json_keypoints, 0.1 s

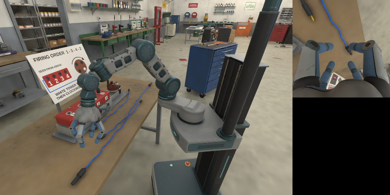R 608 153 123, 12 28 -95, 16 94 30, 67, tips 0 -43 157, 43 0 157, 0 43 157, -43 0 157. Base. Camera 393 672 617, -9 -87 -49, -99 10 0
{"arm": {"points": [592.9, 119.2, 237.4, 601.0, 111.4, 110.2, 614.9, 193.7, 136.1], "thumb": [0.0, -43.1, 157.1], "index": [42.9, 0.0, 157.3], "middle": [0.0, 43.4, 157.3], "ring": [-42.9, 0.0, 157.1]}, "base": [0.0, 0.0, 0.000]}

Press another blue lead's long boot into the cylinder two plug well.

{"arm": {"points": [611.3, 182.2, 228.5, 621.2, 151.9, 104.8, 608.6, 238.0, 113.6], "thumb": [0.0, -43.9, 157.2], "index": [43.4, 0.0, 157.3], "middle": [0.0, 43.7, 157.3], "ring": [-43.6, 0.0, 157.1]}}
